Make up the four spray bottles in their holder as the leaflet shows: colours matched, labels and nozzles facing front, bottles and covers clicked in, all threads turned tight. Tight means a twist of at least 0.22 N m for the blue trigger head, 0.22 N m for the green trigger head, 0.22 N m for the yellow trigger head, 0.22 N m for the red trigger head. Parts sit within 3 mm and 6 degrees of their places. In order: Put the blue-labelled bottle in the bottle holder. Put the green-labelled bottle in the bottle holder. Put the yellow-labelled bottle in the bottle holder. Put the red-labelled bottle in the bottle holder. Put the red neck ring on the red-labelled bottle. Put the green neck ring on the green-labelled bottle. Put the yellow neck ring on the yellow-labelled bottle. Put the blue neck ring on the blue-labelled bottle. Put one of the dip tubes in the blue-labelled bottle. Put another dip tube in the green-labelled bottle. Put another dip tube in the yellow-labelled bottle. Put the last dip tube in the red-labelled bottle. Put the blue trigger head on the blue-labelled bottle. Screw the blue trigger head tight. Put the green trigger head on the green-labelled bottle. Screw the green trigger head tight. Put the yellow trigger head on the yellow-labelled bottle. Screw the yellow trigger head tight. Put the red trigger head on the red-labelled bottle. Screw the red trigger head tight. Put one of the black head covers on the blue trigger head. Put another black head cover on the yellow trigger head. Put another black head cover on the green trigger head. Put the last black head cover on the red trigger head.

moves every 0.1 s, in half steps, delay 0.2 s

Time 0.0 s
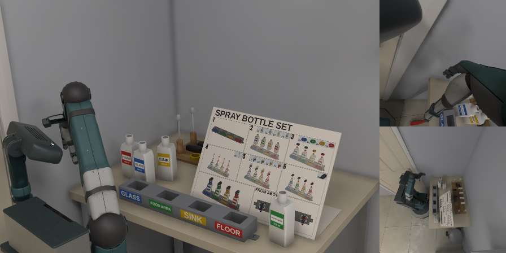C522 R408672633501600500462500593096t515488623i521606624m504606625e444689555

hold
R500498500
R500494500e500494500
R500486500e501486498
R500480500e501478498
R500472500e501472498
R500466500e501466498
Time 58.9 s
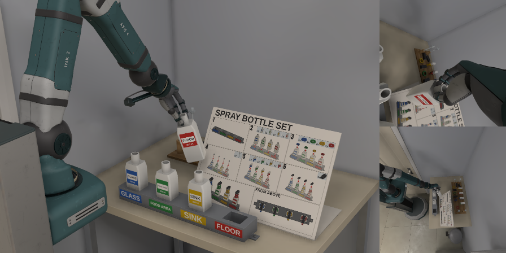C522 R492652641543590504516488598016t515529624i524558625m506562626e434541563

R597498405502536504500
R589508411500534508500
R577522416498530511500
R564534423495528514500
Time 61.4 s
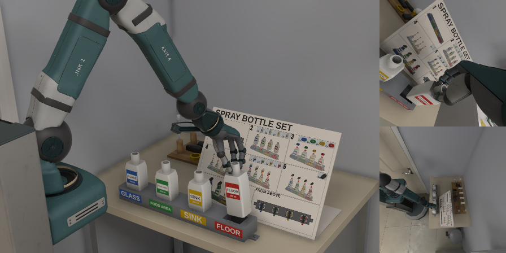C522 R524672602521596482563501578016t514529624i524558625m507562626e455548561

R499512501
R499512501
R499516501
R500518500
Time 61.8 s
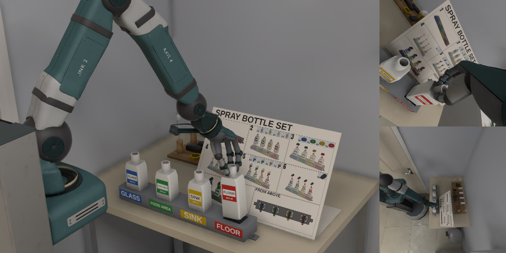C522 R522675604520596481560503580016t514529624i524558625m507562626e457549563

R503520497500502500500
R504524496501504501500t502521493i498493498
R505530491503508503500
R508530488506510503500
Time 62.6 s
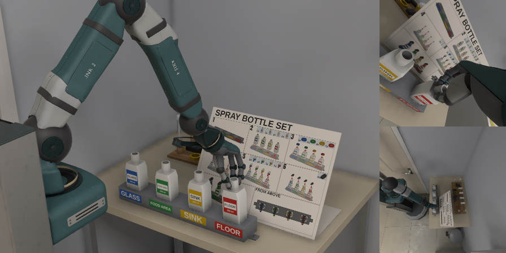C522 R524685602517597483566502575016t514529624i524558625m507562626e464555566

R499522499
R499524499t504522493i499492497m499489496
hold
hold
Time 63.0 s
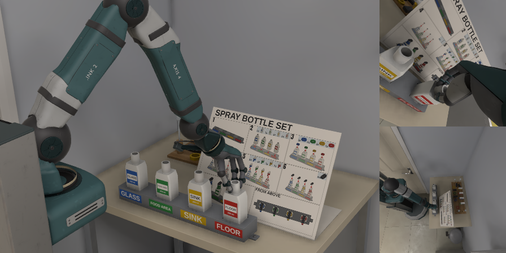C522 R524687602517597484567501574016t513528624i523557625m507562625e465556567

R498518496t502511497i499497499m500495498
R498514496t499500500i499500500m501500500
R497510497t500498500i500502500m500502500
R498506496t500496500i500505500m500504500
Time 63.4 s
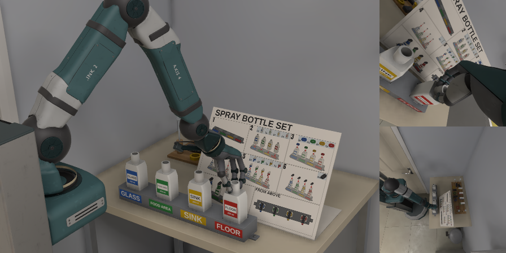C522 R524687602517597484567500574017t513527624i523556624m506562625e466556567

Rt501491500i501515501m500511500
R500502497t501489500i501520502m500514500
R500484497t502494500i501523501m500510500
R501464499t501499500i500521501m500504500
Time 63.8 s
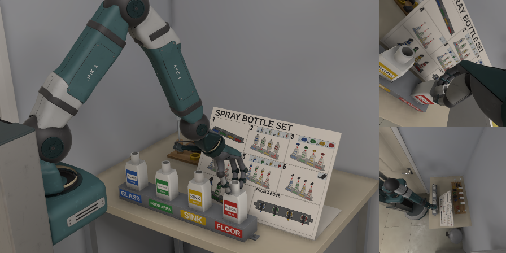C522 R524687601516597483567501574029t513521624i523561623m507569625e465556567

R500448500i500507500
R499444499i500497501m500499500
R500450500i500493501
R501460501499500501500
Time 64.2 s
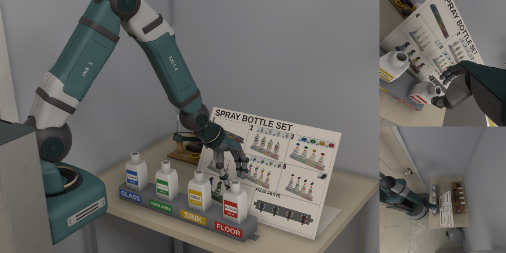C522 R524679601516597483567502574046t515518624i524582625m507576625e461552564

R500478500i500497500
R500494500500500500500t501500500
hold
hold
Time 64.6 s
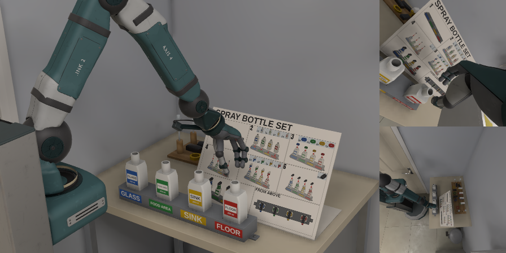C522 R524672601516597483567502574043t515518624i524576626m507575625e455548561

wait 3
Rt500499500i500501500m500499500
Rt500493501i499509501m499491497
Rt500482501i496520501m498476479
Rt500475500i493525499m499470459
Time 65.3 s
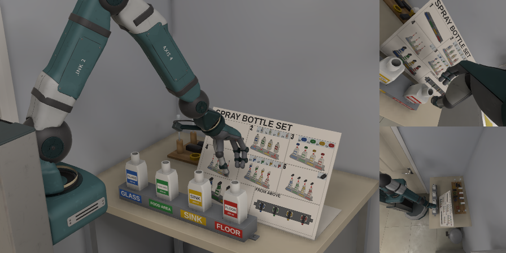C522 R524673601516597483567502574042t515518624i524575626m507575625e456548561

Rt500476498i494521497m501478458
Ri495512497m501492474
Rm501498490
Rm500500495
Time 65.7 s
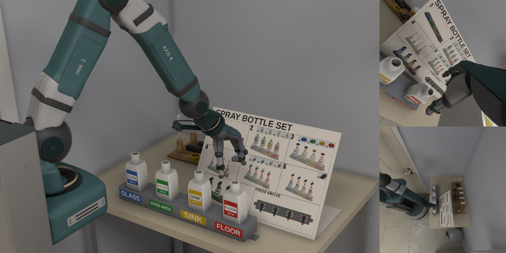C522 R524673601516597483567502574063t515494625i518601625m505545588e456548561

Rm500500495
R500488500t500516501i500489501
R500468500i500488501
R500436500t500515501i500487501
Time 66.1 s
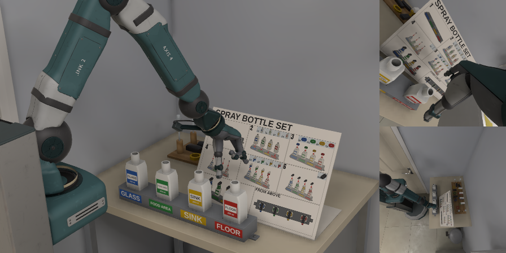C522 R524673601516597483567502574071t515488623i515605624m506543576e456548561

R497406503t500512500i500488500
R500396508500498500500t500507500i500489500
R508408518t500506500i500495500
R514436526500498500500t499500500
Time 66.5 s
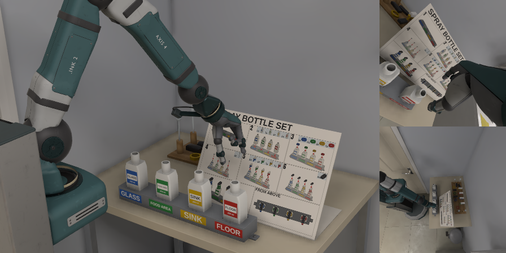C522 R524660602516597483567502574046t515505624i515590626m506543574e447543556

R518468528500498500500t500506500i500495500
R513490521500498500500t500502500i500497500
Rt500507500i500492500m500500499
Rt500499500i500501500m500501500
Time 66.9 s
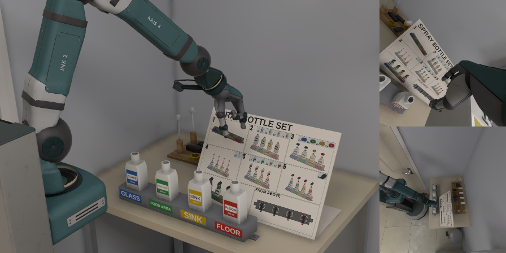C522 R526646606517597484565501576038t515511624i515583626m506543574e442541553

hold
Rm500500501
B503500500
B511500500
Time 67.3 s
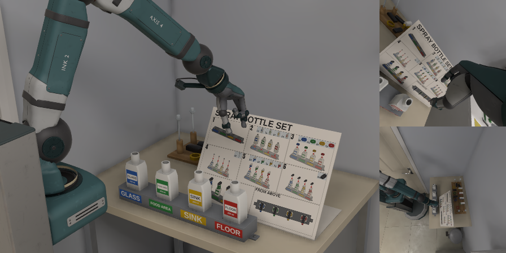C522 R527646607517597484565501576033t515514624i515580626m506544574e442541554

B524500499
B537500494
B548499490
B556499490
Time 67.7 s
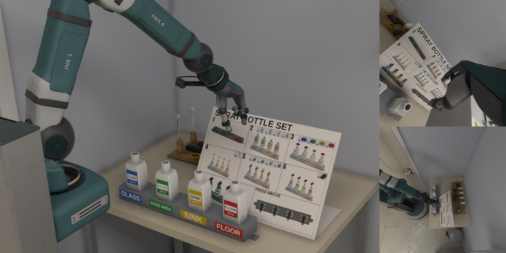C522 R527646611517597485564501577035t515512624i515581625m506544575e445541558

B562498492
B565498494
B566498496
B563498497
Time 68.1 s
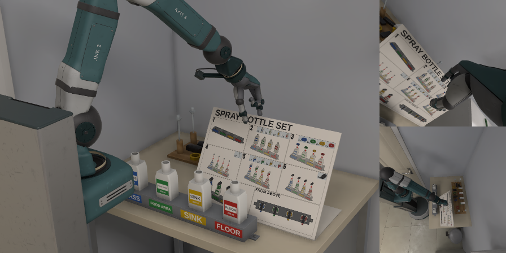C522 R542646630517597484565501576035t515512624i515581625m506544575e458541576

B558498498
B550498499
B541498501
B529498502
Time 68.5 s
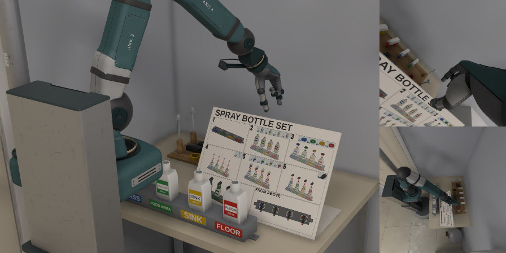C522 R558646651517597484565501576035t515512624i515581625m506544575e473541598

B516498503
hold
hold
hold
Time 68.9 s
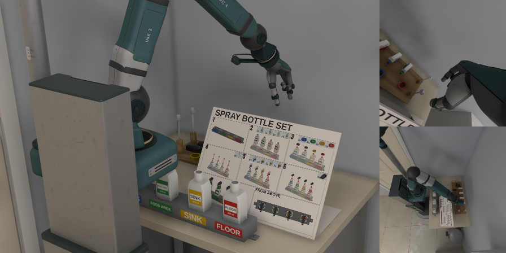C522 R567646662516597484566502575035t515512624i515581625m506544575e481541608

hold
hold
R500500500
hold
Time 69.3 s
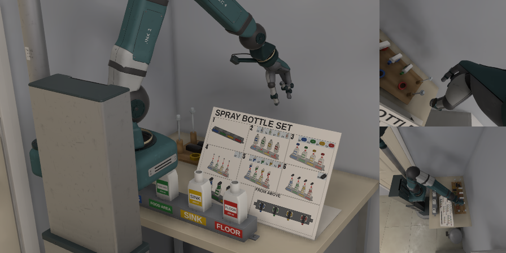C522 R566646662517597484565501576035t515512624i515581625m506544575e481541608

hold
R496514507492494509500 B500500500
R491534516484488518500
R492572529478484523500
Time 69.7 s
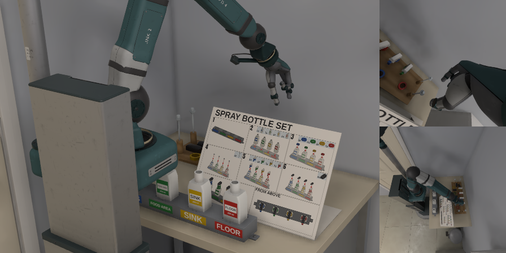C522 R566646662517597484565501576035t515512624i515581625m506544575e481541608

R496608537474480525500
R504630542475480523500
R513634542478480521500
R518626533484482515500
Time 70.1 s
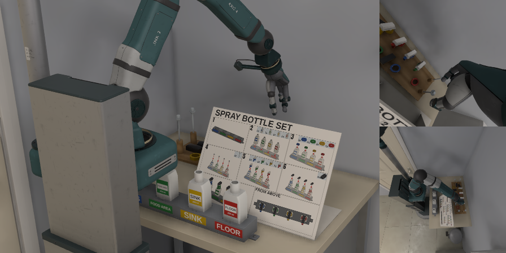C522 R564660666504595470555523581035t515512624i515581625m506544575e492548618

R518616525489484509500
R512600508493484502500
R505586494497486497500
R495562479501488493500
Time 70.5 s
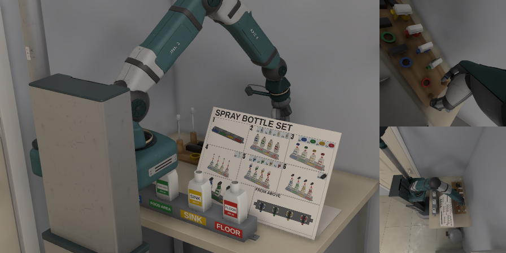C522 R568687673497591458540540583035t515512624i515581625m506544575e509566632

R485542472503490491500
R484524476501494493500
R490516485501496496500
R496508493
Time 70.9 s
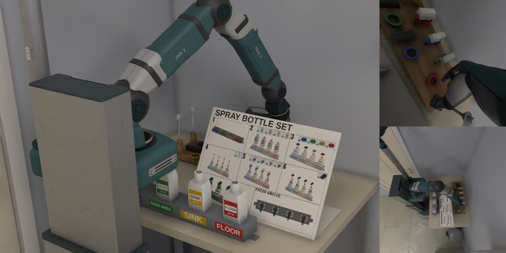C522 R568700670503590457534540585035t515512624i515581625m506544575e514573634

hold
R500500500
hold
hold
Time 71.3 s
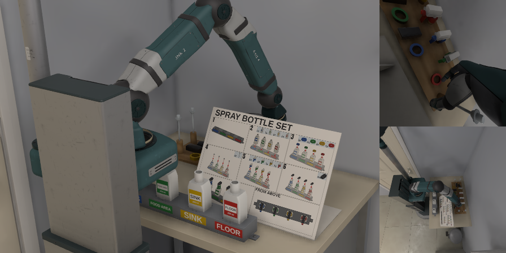C522 R566703667507590457533538586035t515512624i515581625m506544575e514573634

hold
R500514500
R500528500
R500534500
R499532499
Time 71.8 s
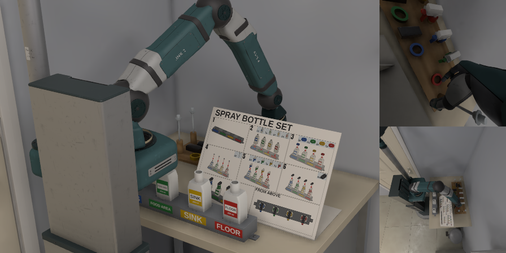C522 R566705667507590457533538586035t515512624i515581625m506544575e515573634

R499528499
R500522500
R499514501
R500508503
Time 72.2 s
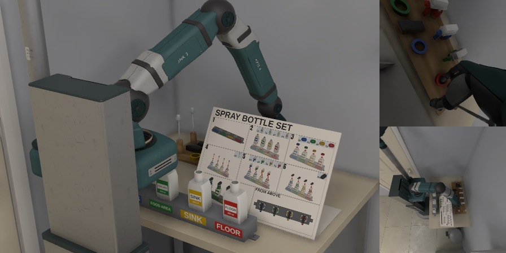C522 R566712667507590457533538586035t515512624i515581625m506544575e517578636

R513504512
R526502525
R535500536500498500500
R538500538
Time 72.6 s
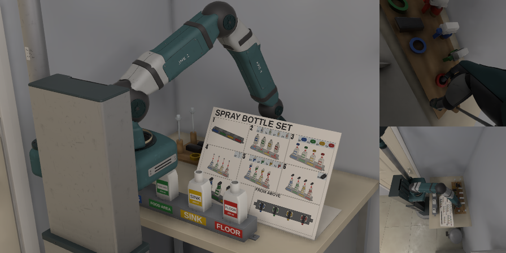C522 R567713669507590457533538586035t515512624i515581625m506544575e518580637

R540500540
R541500541501498499500
R541500541
R537500537
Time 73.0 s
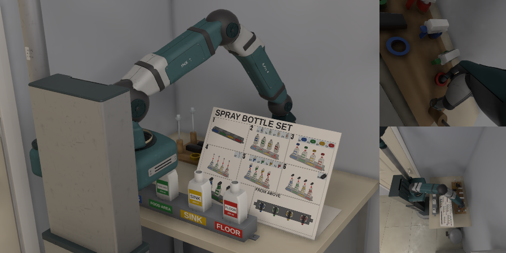C522 R575713676507590457532539587035t515512624i515581625m506544575e520586639

R523500522
R509498508
R499496499
R494492495
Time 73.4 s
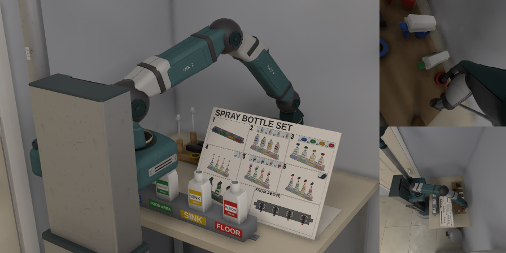C522 R582713683507590458531538587035t515512624i515581625m506544575e522593641

R496476496
R497460500503504497500
R496464507515512490500
R493480513525522482500
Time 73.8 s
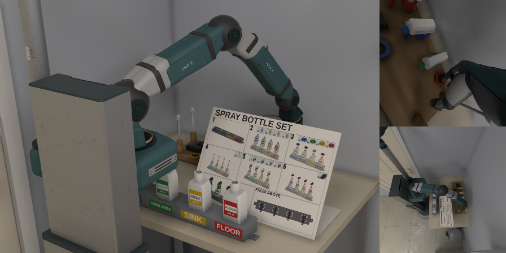C522 R581710683508590458532538587035t515512624i515581625m506544575e521590641

R498492517532526481500
R503494517533528482500
R509496517529524486500
R510498512524520492500
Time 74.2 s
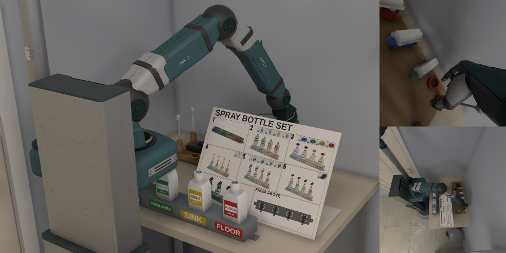C522 R581706686514595474549517586035t515512624i515581625m506544575e518583639

R509504508515512495500
R506510503508506497500
R503510500504502498500
hold
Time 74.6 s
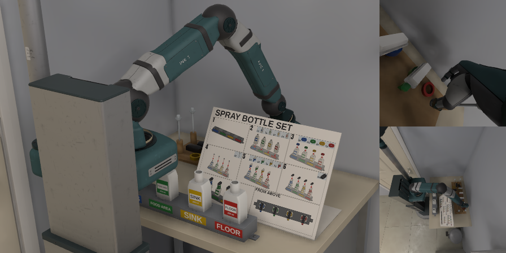C522 R583706689517598486560501580035t515512624i515581625m506544575e518583639

hold
R500498500500500500500
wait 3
R499516504
R497530509
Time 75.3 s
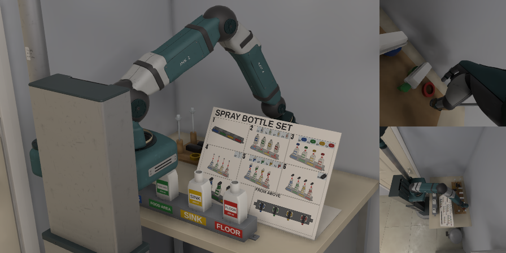C522 R583707689517598487560500580035t515512624i515581625m506544575e518584639

R496536507500498500500
R497532506
R499526501
R500520500
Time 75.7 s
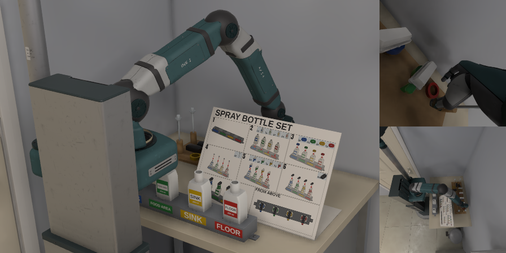C522 R583712690517598487560500580035t515512624i515581625m506544575e519587641

R500514500
R500510500
hold
hold
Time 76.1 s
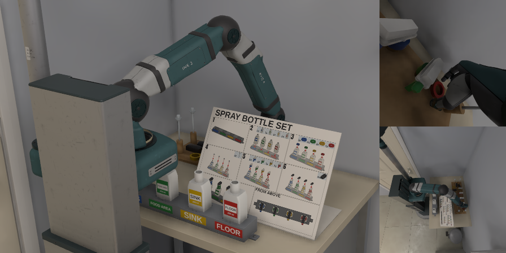C522 R583716690517598487560500580035t515512624i515581625m506544575e521591642

Rt500506500i499495500
Ri500495500
Ri500495500
Rt500505500i500495500
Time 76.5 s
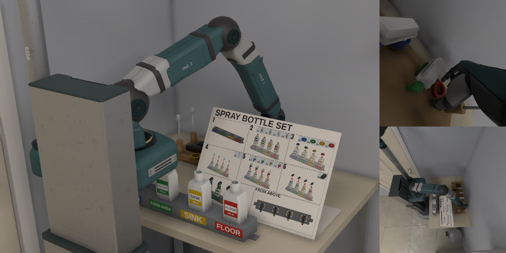C522 R583717690517598487560500580033t515513624i515579626m506544575e521591642

Ri500495500
Rt501504500i500495500
Rt501505500i500499500
Rt501505500
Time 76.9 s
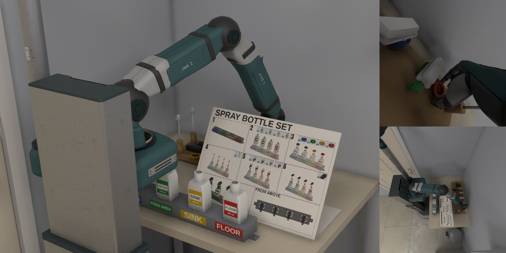C522 R583717690517598487560500580027t514517625i515574626m506543574e521591642

Rt501505500
Rt501506500
Rt501506500
Rt501506500
Rt501503499i500497499
Rt501507499i500492499m500500498
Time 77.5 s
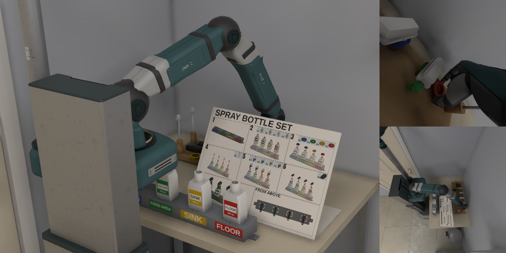C522 R583717690517598487560500580024t514520625i515575626m506543574e521591642

Rt501509498i501490498m500500497
Rm500500497
Ri501492499m500500497
Rm500500497
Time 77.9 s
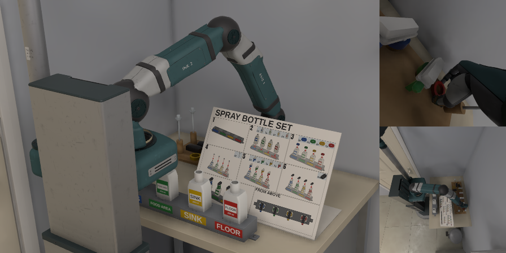C522 R583717690517598487560500580023t514520625i515573625m506543573e521591642

Rm500500497
R499498501
R499478501500502503500m500500497
R499448499503506506500t501508499i501493499m500500497
R493412496507518512500t501505499i501496499m500500497
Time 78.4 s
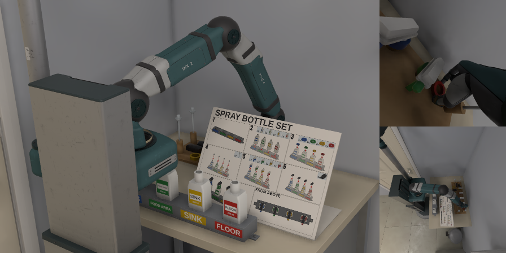C522 R583717690517598487560500580022t514521624i515573625m506544568e521591642

R486386492511528521500m500501499
R475374485511536527500i500496499m500500501
R468372478512542531500i500494499
R462376470512548534500t500506499m500500501
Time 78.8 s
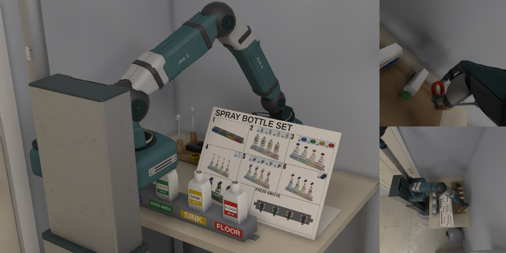C522 R581700690508599491569501573022t515521624i516573625m506544565e516578638

R459382462511552535500t500507499i501493499
R456388453510558536500i501492499m500501499
R456396445510564536500t500508499i501491499m500501498
R455406436508570538500m500500497
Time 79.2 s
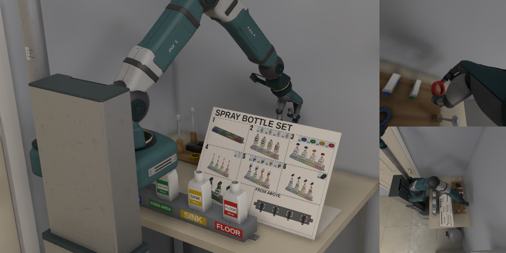C522 R572674684484599502587513547022t515521624i515573625m506544567e504560628

R455416431505574538500m500500497
R456430421503578538500
R456442415501582537500
R457454408498586537500
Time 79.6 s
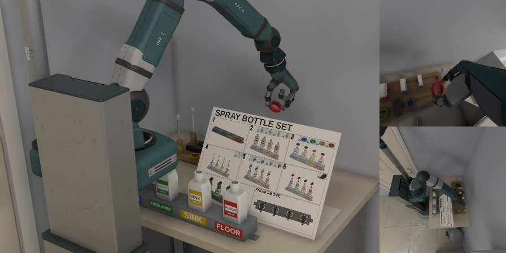C522 R562654673465591522594535502022t515521624i515573625m506544564e492547616

R459464404494588536500
R459480401491590536500
R459492401487590534500
R457506400483592533500
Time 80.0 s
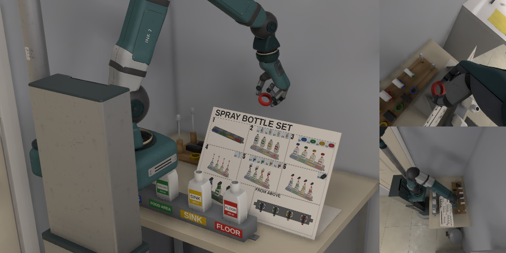C522 R552643656465582545567556451023t515521624i515573625m506545563e481541607

R457516400480590533500
R456528404478588532500
R455538411474586531500
R456546421473582529500
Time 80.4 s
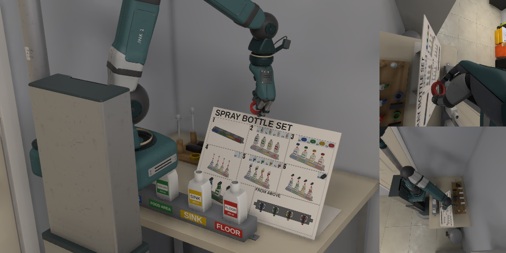C522 R544644635480581556509558419023t515521624i515573625m506545563e477539601

R459552429471576528500
R461556439471566525500
R464556447474558522500
R469556457475550521500
